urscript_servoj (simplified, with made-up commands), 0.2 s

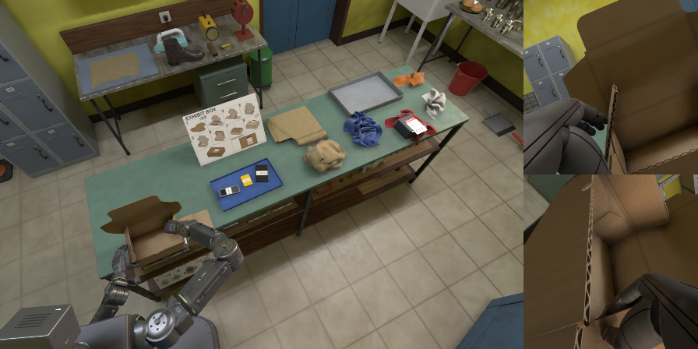R joints 75 56 -107 94 115 -15 -65, 539 -187 838, 33 8 -94, 31 93 19, 0, tips 10 36 101, 18 45 106, 3 45 105, -10 47 101, -23 49 91. L joints 0 8 -49 123 -47 -67 70, 439 -7 902, 57 -24 -78, -81 -28 -51, 81, tips 14 9 103, 16 -90 104, 4 -90 106, -11 -90 102, -23 -88 85. Torso joints 727. Base. Camera -71 -502 2177, 51 -12 -85, -25 -97 -1
right: servoj([1.3110, 0.9735, -1.8596, 1.6462, 2.0029, -0.2678, -1.1277])
right: rq_move(255)
right: set_thumb([0.010, 0.036, 0.101])
right: set_index([0.018, 0.045, 0.106])
right: set_middle([0.003, 0.045, 0.105])
right: set_ring([-0.010, 0.047, 0.101])
right: set_little([-0.023, 0.049, 0.091])
left: servoj([-0.0019, 0.1408, -0.8503, 2.1493, -0.8129, -1.1650, 1.2278])
left: rq_move(0)
left: set_thumb([0.014, 0.009, 0.103])
left: set_index([0.016, -0.090, 0.104])
left: set_middle([0.004, -0.090, 0.106])
left: set_ring([-0.011, -0.090, 0.102])
left: set_little([-0.023, -0.088, 0.085])
set_torso([0.727])
set_base([0.000, 0.000, 0.0000])

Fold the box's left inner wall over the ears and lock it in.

right: servoj([1.2834, 0.9596, -1.8461, 1.6225, 2.0196, -0.2782, -1.1540])
right: set_thumb([0.016, 0.058, 0.090])
right: set_index([0.016, 0.027, 0.097])
right: set_middle([0.004, 0.037, 0.101])
right: set_ring([-0.010, 0.046, 0.100])
right: set_little([-0.024, 0.049, 0.091])
left: servoj([0.0739, 0.0926, -0.8034, 2.1135, -0.5581, -1.2484, 1.0910])
left: rq_move(26)
left: set_thumb([0.014, 0.007, 0.103])
left: set_index([0.019, -0.087, 0.105])
set_torso([0.726])
set_base([0.000, 0.000, -0.0005])
